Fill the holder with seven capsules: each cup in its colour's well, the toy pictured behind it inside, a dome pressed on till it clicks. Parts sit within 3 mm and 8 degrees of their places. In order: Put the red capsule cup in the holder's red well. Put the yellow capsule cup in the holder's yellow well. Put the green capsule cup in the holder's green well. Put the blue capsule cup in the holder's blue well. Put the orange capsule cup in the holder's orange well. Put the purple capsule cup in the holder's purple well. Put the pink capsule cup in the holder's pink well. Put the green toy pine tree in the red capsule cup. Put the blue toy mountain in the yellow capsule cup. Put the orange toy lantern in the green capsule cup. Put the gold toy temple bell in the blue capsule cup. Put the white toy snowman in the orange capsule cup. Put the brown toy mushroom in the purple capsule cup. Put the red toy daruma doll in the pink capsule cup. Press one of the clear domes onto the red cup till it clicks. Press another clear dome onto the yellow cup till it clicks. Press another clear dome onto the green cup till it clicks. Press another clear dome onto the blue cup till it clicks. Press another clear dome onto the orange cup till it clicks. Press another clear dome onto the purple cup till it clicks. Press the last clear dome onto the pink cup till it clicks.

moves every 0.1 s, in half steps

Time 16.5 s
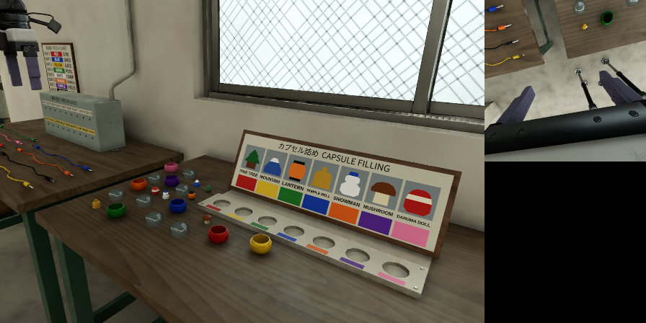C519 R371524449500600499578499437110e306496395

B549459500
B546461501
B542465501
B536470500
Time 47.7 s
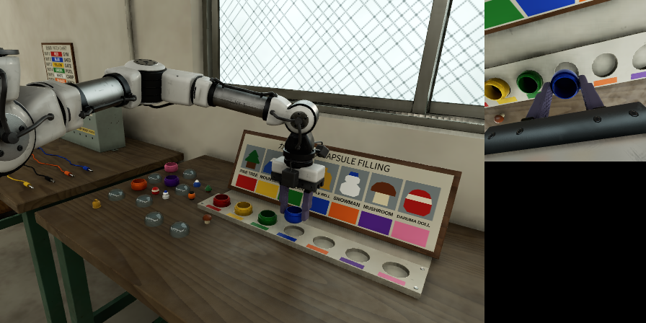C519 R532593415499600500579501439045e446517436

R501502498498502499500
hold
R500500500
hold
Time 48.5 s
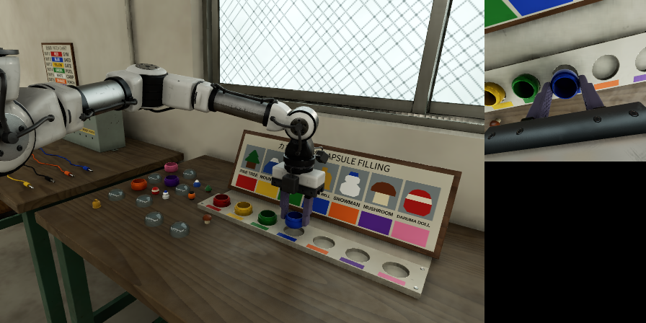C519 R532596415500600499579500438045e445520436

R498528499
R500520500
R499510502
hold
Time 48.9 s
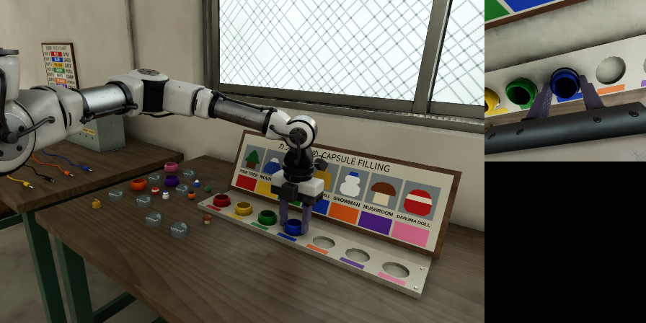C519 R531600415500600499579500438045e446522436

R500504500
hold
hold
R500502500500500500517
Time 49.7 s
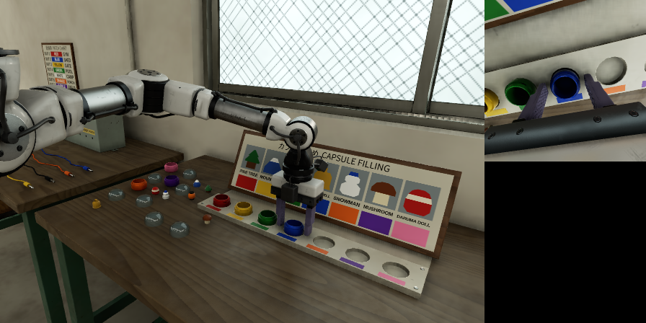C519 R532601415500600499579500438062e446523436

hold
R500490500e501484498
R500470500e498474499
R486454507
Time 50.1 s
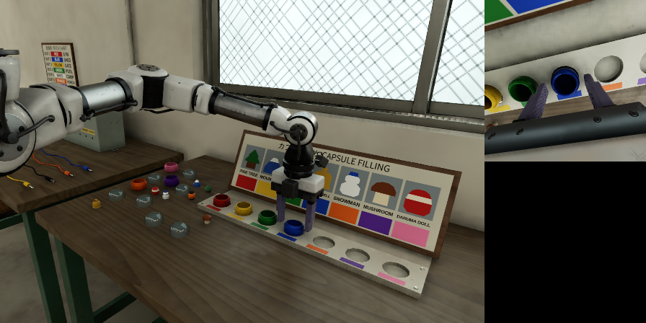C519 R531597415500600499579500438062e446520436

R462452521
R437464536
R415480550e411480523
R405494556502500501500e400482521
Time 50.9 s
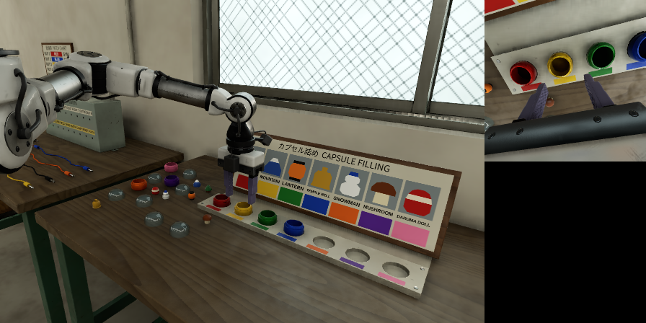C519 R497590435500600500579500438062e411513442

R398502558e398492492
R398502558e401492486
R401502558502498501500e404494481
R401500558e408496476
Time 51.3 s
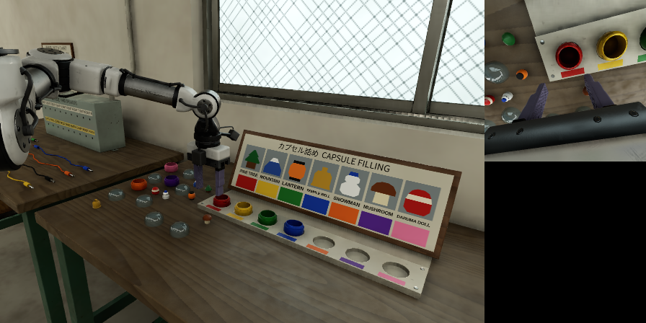C519 R476591446500600500579500439062e390512439

R399500560e413500473
R399500560e419498470
R401502558e426496468
R401502558e430498466
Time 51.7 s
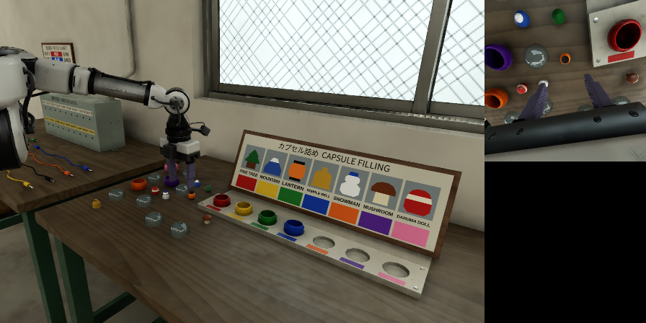C519 R455591458500600500579500439062e373512433

R401502558e435502465
R399500557e441500465
R399500557
R405500556
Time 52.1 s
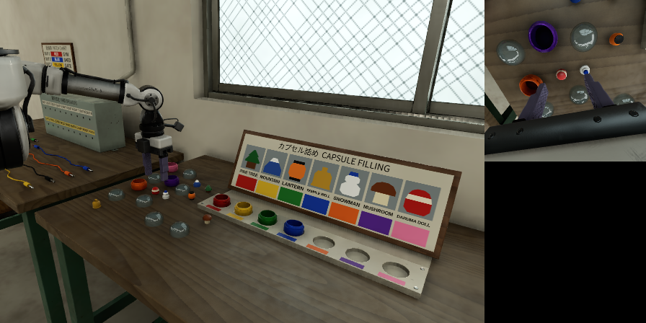C519 R435591470500600500579500439062e360512426

R414502551e465504474
R429500543
R445500532
R465500521
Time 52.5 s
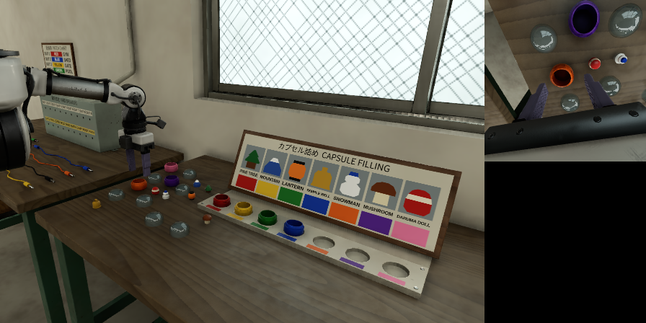C519 R421591478501600500579500439062e354514421

R484500510
hold
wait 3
R501500498
hold
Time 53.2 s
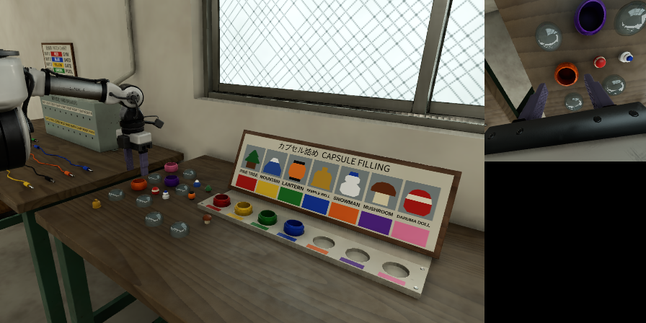C519 R420591479500600500579500439062e353514420

hold
hold
R516500490
R535500479
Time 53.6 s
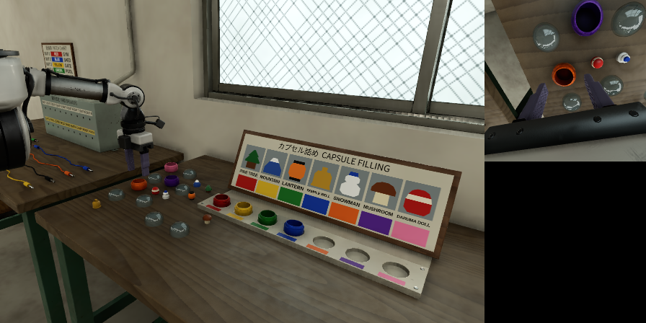C519 R422591477500600500579500439062e353514421

R557500469e519494515
R567500462e529490521
R582500454e540488527
R590502447
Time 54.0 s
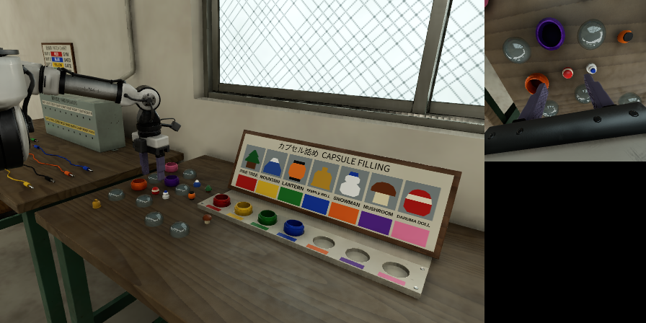C519 R437591469500600500579500439062e359512425

R597500445
R597500445e559500535
R597500445e565496535
R594500445e564498532
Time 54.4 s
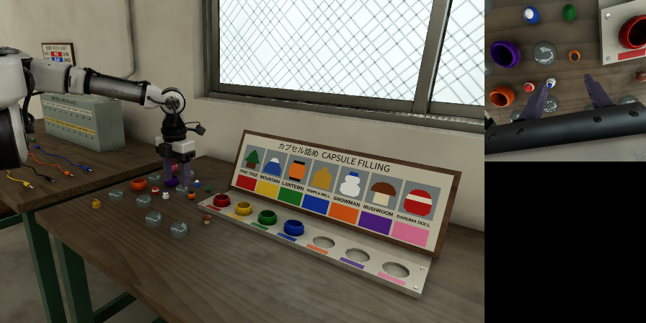C519 R457591458500600500579501439062e371512432

R594500445e570502531
R594498445e574502530
R597498445e581502528
R597500445e586502524
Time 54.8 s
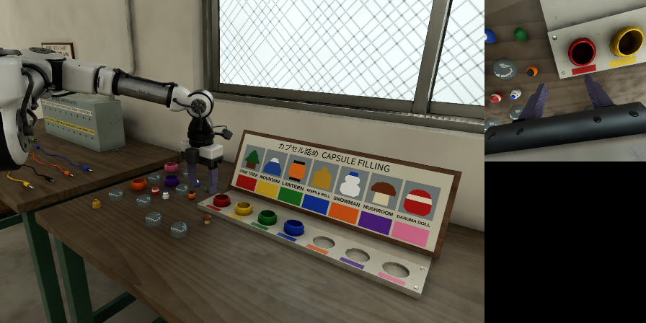C519 R476591447500600501579501439062e386512438

R596500446e587502520
R594500445e590508517
R595498444e594510512
R597498445e596506506
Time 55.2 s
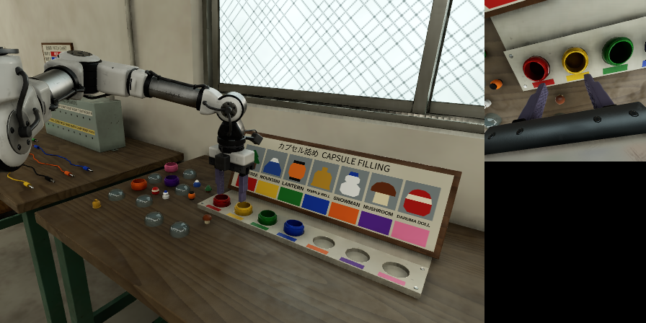C519 R496591435499600501579501439062e406513442

R595498444e595506501
R594500445e598506495
R594500445498500499500e597508489
R594500445e596508483
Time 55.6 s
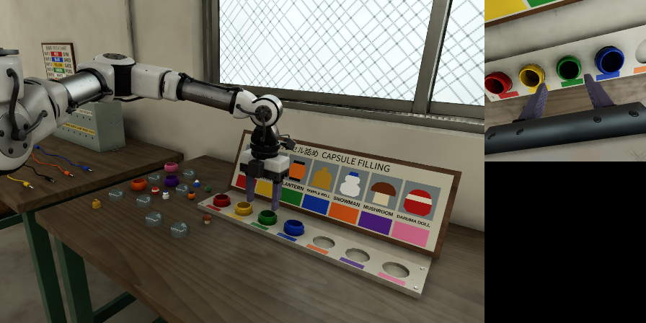C519 R516591424499600500579501439062e426514441

R587498450e589506480
R577498457
R559498466
R544500474
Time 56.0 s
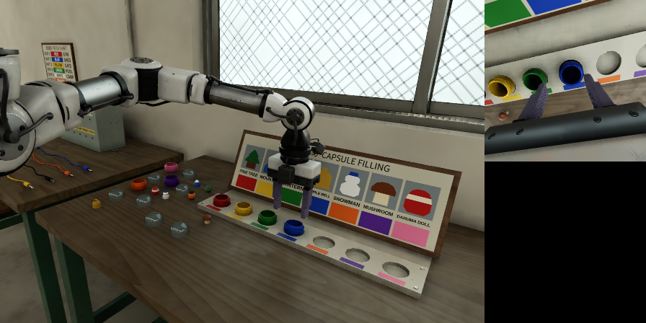C519 R530591416499600500579501439062e443516437

R524500486
hold
hold
hold
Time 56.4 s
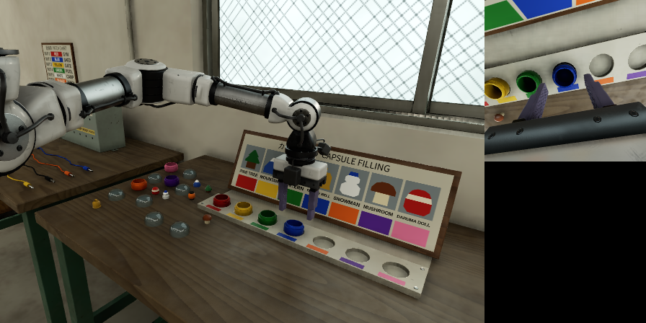C519 R532591415500600500579501439062e446517436

hold
R500512503491500505500
R502526504483500512500
R500536503485500509500
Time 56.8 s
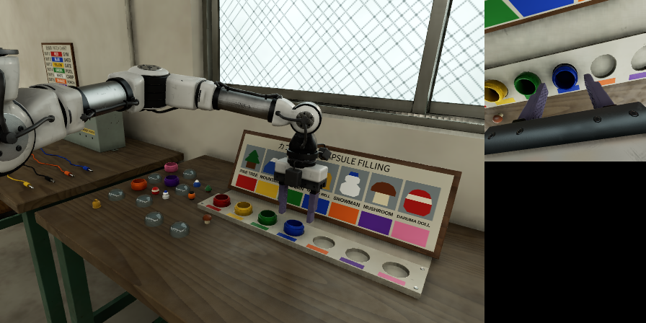C519 R532594415495600493579500439062e447520435

R500536500e510518498
R497532497499500502500
R498526499
R500516500
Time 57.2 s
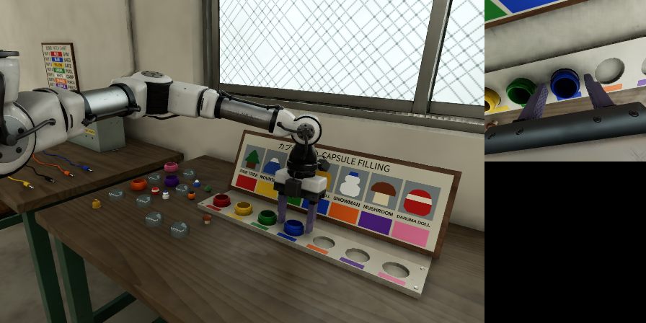C519 R532600415494599491579500439062e448523435

R500506500
hold
hold
R500500500500500500480
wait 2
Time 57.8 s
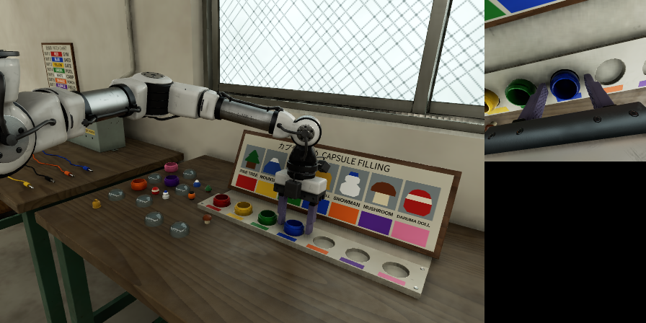C519 R532600415494599491579500439062e448524435

hold
hold
hold
R500498500
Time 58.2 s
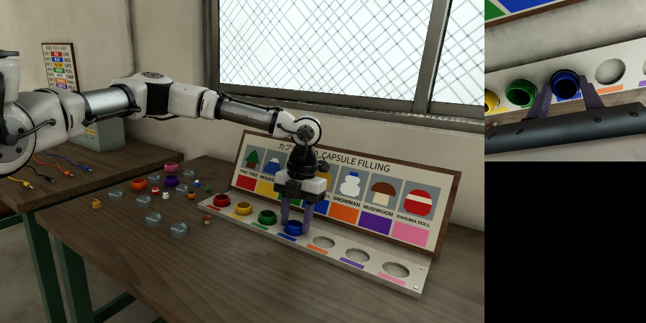C519 R532600415494599491579500439045e448524435

R500486500
R502472501501500498500
R502460501509500492500
R500460500519500487500
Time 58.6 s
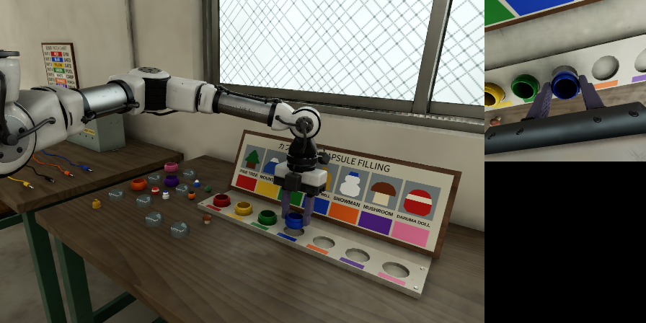C519 R532594415497600496579499439045e447521435

R498472499
R500490500505500497500
hold
hold
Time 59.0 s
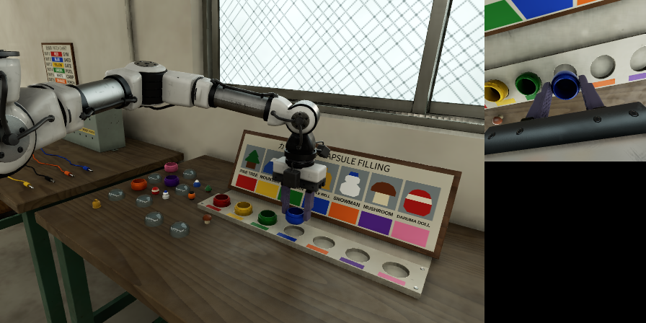C519 R532592415500600500579500439045e445518436

R500516500e503502500
R502530501e503508500
R503538503
R502534504
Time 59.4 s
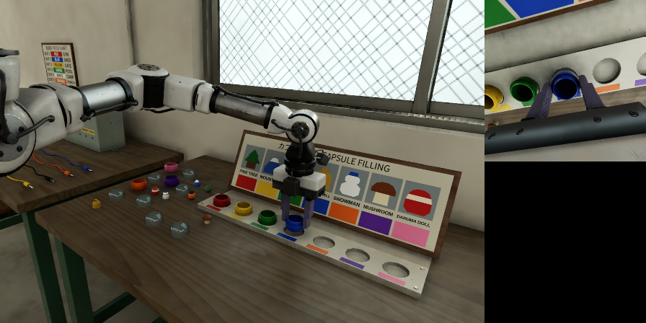C519 R533598415500600500579500439045e446520436

R500524503
R500516500
R500508500
R500506500
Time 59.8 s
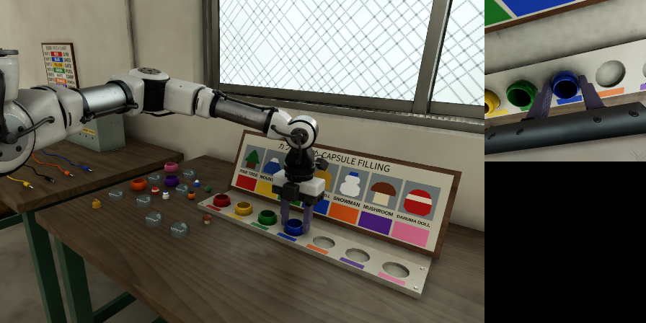C519 R532600415500600500579500439045e447522436

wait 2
R498502499
R497498497
hold
R498500499501500498500
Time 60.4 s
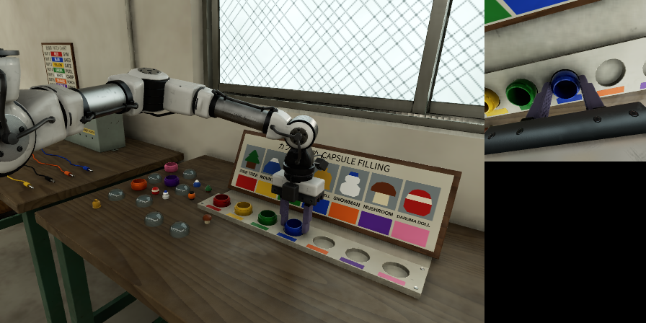C519 R532600415500600500579500439045e446522436

R500504500
hold
R500504500
hold
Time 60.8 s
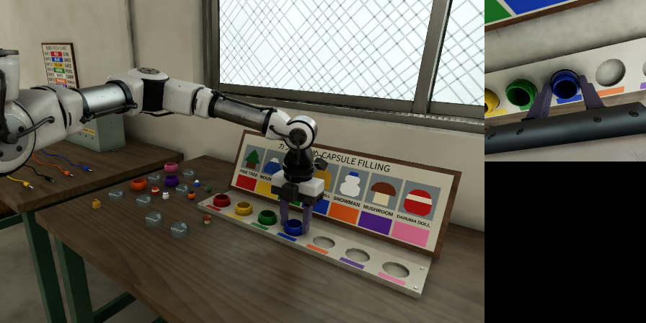C519 R532600415501600501579500439045e446522436

hold
R498502499499500502500
R497498500
hold
R500500500
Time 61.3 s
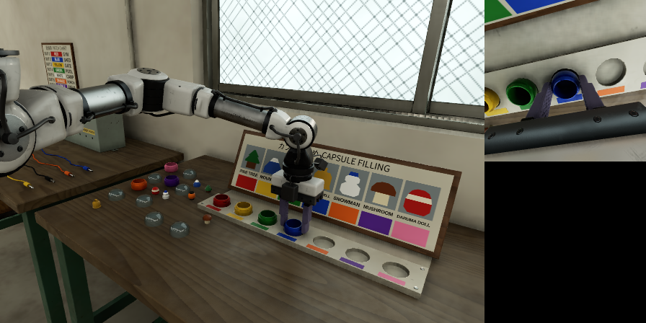C519 R532600415500600500579500439045e446522436

R500504500
R500506500
hold
hold
R502502501
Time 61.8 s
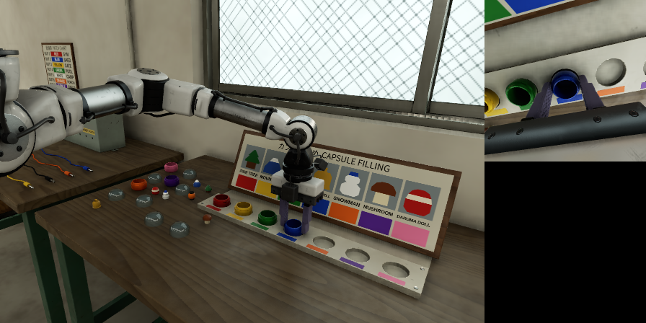C519 R532600415500600500579500439045e446522436

R502498501
R502500501502500501500
hold
R500502500
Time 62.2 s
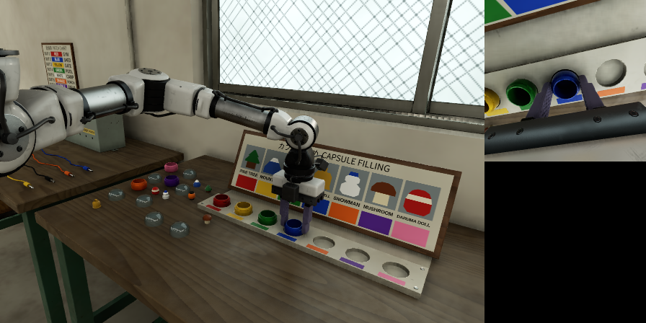C519 R532601415500600501579501439045e446522436

R502504501
hold
hold
hold
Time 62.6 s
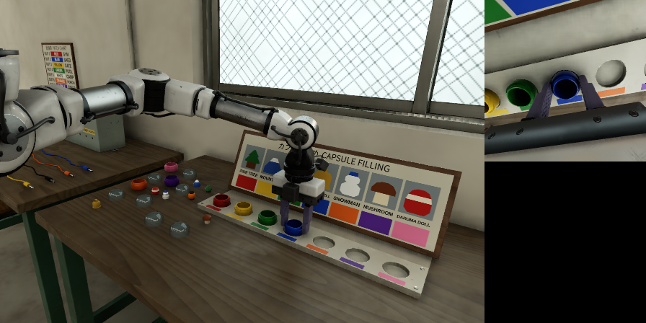C519 R532601415500600500579501439045e447522436

R500504500500500500517
hold
hold
hold
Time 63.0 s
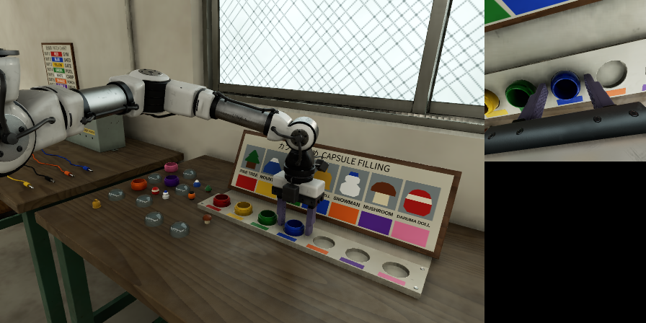C519 R532601415500600500579501439062e447522436

hold
hold
R500488500
R500470500e494478501
R488454505e483470504
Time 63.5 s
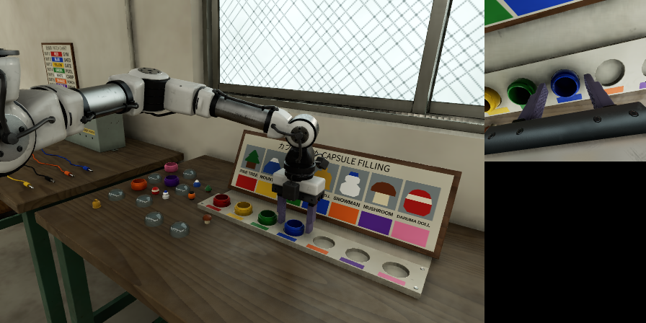C519 R532598415500600500579500439062e446521436

R464450519e459466513
R437462536e431474521
R415478550e410480525
R403492555e399486523
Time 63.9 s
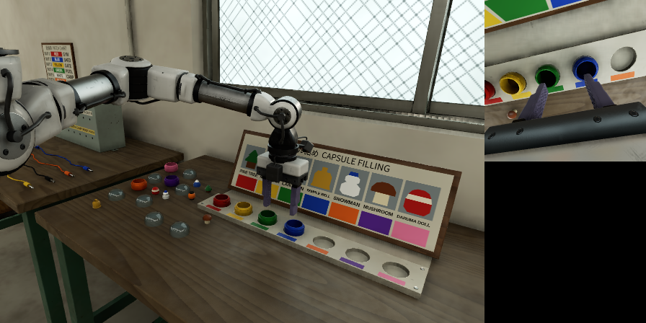C519 R521591422500600500579500439062e434515439

R399498557e395488517
R399500557e396490510
R398500558e395494505
R399500560e398494499
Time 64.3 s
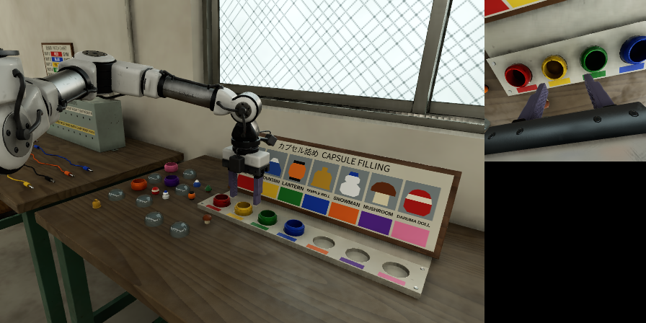C519 R500590433500600500579500439062e412513442

R399500560e400494493
R399502557e405494487
R399500557e404496481
R398500558e408496476
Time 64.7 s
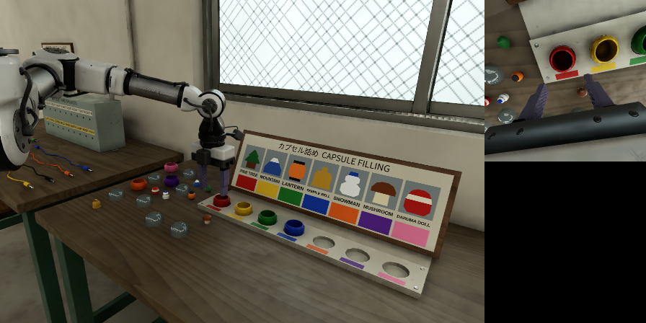C519 R479590445500600500579500439062e391512439

R398500558e413498473
R399500557e419498470
R401500558e421500467
R399500560e430500466
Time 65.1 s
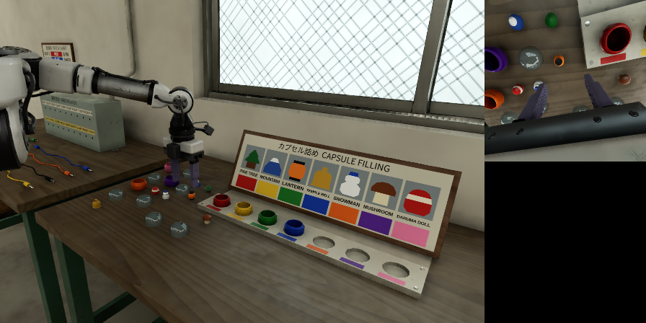C519 R458590457501600500579499439062e373512433

R398500558e435500465
R399500557e441500465
R399500557e445504466
R403502555502502501500e457502470
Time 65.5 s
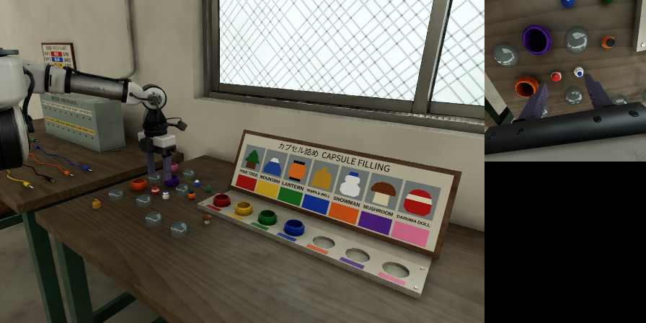C519 R437590469501600500579499439062e360512426

R413502550
R427504541
R446506531
R465506521
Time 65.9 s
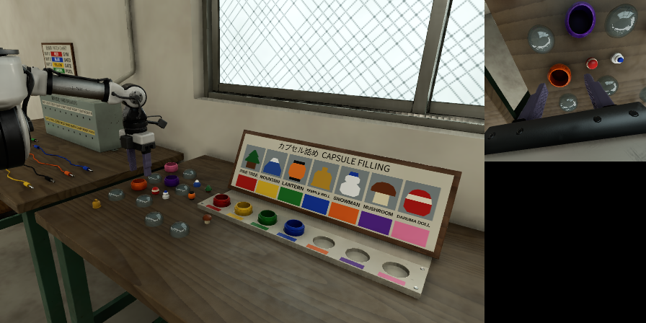C519 R422591477501600500579500438062e354514421

hold
hold
hold
hold
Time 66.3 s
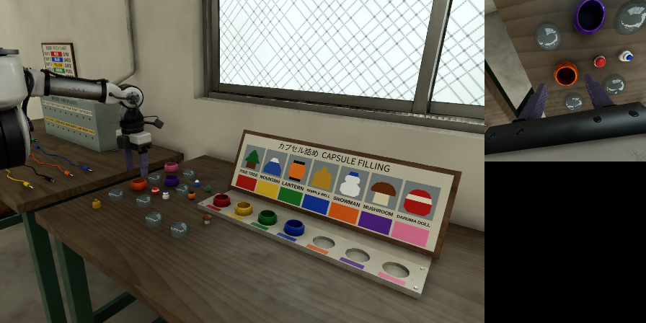C519 R420591479500600500579500439062e353514420

R503516500
R503532500
R503542500e506516508
R500542500
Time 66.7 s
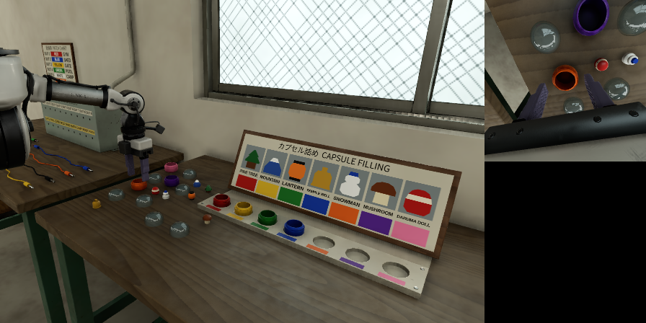C519 R421597479500600500579500438062e354517421

R500534500
R500524500
hold
hold
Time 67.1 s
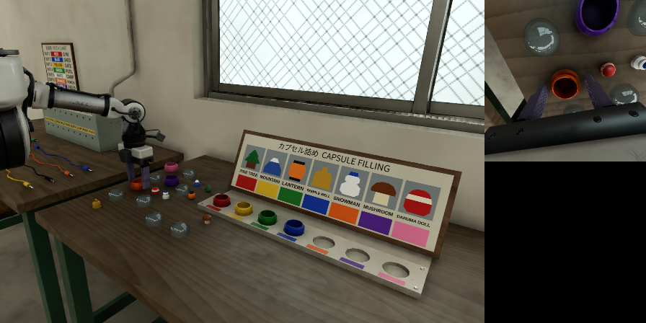C519 R421602478500600500579500439062e354519422

hold
hold
hold
R500500500500500500479
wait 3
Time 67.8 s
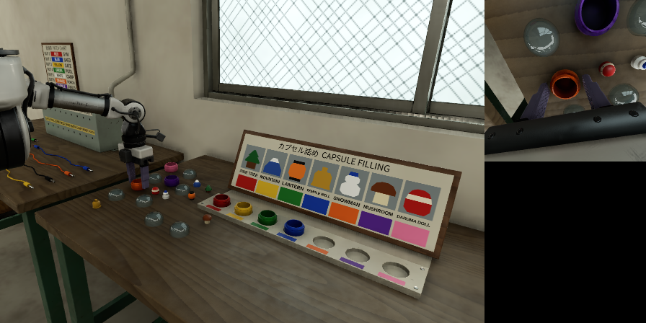C519 R421602478500600500579500438049e354519422

hold
hold
R500490500
R500472500
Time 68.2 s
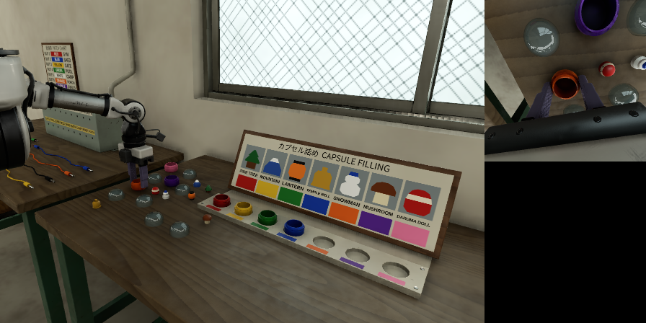C519 R421601478500600500579500439045e354519422

R511454493
R527444483e509466502
R552450468e518468510
R576466454499500502500e529476518
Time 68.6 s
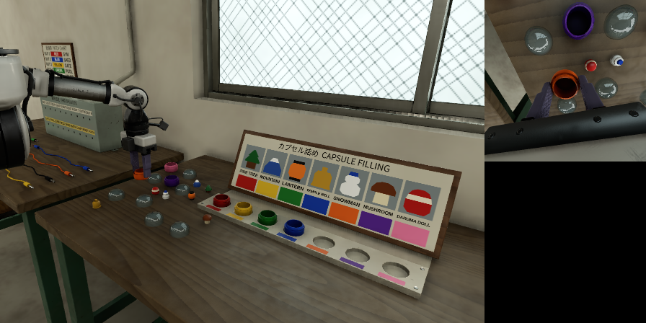C519 R426591475500600500579500439045e355513422

R593484444e540488527
R598496443e549490532
R599500442e555494534
R598500441e557496534
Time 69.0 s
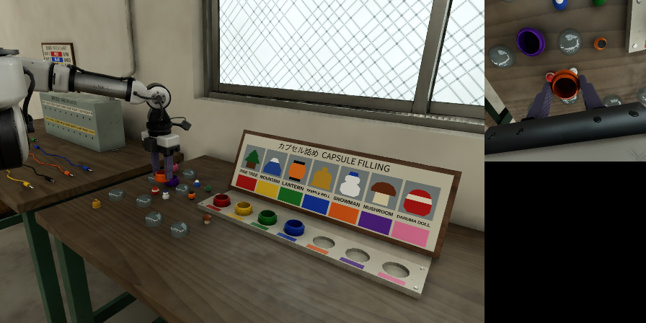C519 R445589464499600500579501439045e365511428

R598500441e563498534
R598500441e570502534
R599500442498500499500e574502532
R599500442e578504531
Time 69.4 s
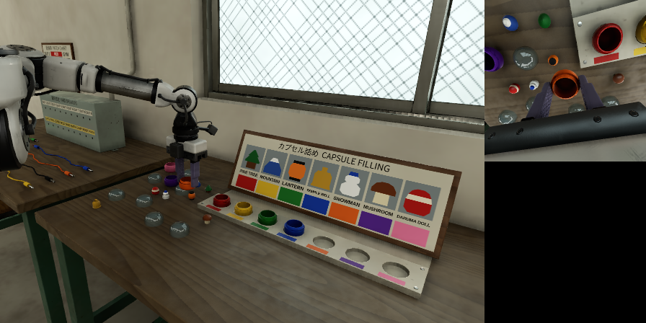C519 R466589452499600500579501439045e379511435

R598500441e584502527
R598500441e589502524
R598500441e593502519
R599500442e597506515
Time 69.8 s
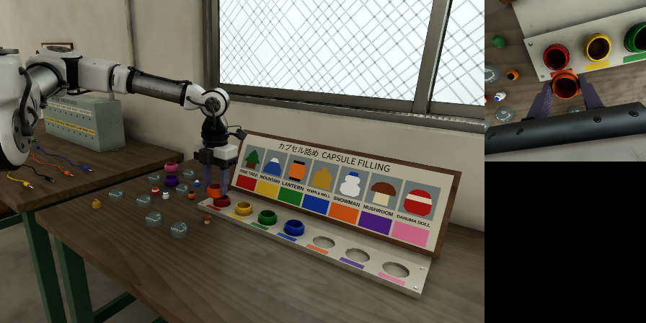C519 R486589440499600500579500439045e398511441

R599500442e596506509
R598500441e598506503
R597500442e601508497
R597500442e600508492
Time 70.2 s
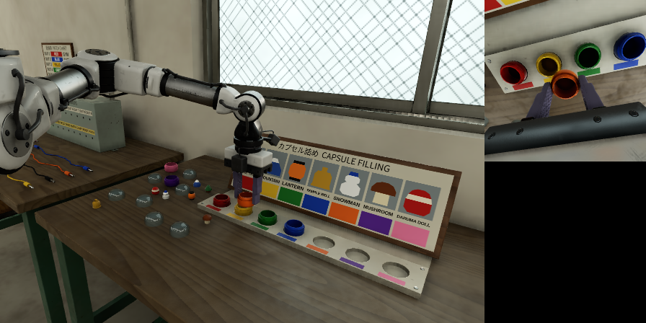C519 R506589428499600500579501439045e419512441

R598500441500498497500e600508486
R598498441e600506479
R598498441e600512473
R598500441e600512466
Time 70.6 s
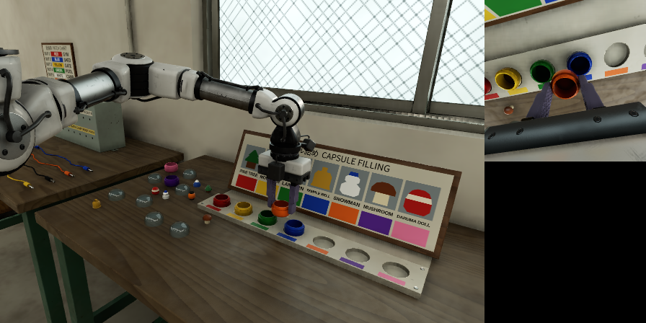C519 R526589416500600500580500439045e440514437

R594502445e593512462
R585506450e584512460
R566514461e568514465
R547520471
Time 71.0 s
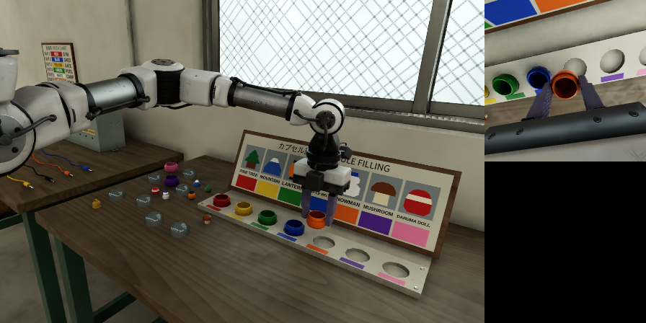C519 R544591405499600500580500439045e458517429

R527520483
hold
hold
hold
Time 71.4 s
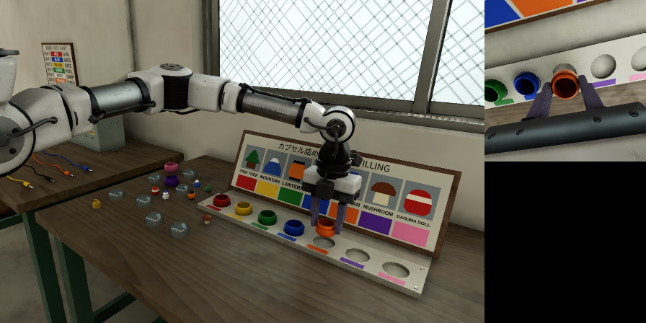C519 R547593403500600500580500439045e461519428

hold
R502500501
R502502501
R500514500
